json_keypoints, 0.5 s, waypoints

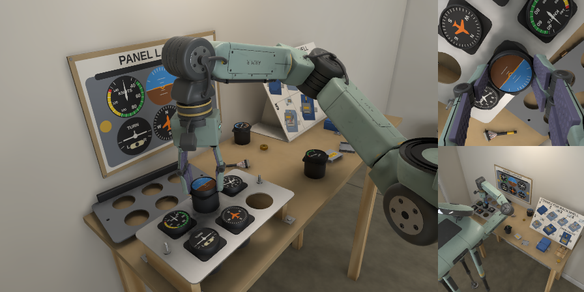R 580 215 129, 0 0 -100, 81 59 0, 53. Base. Camera 198 537 459, 64 -63 -45, -72 -68 -7
{"arm": {"points": [580.0, 215.3, 249.0, 550.0, 193.3, 129.1, 609.3, 236.6, 128.8]}, "base": [0.0, 0.0, 0.000]}

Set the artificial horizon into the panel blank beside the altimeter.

{"arm": {"points": [579.7, 215.0, 209.5, 553.9, 195.8, 89.6, 605.5, 233.5, 89.5]}, "base": [-0.1, -0.1, 0.000]}
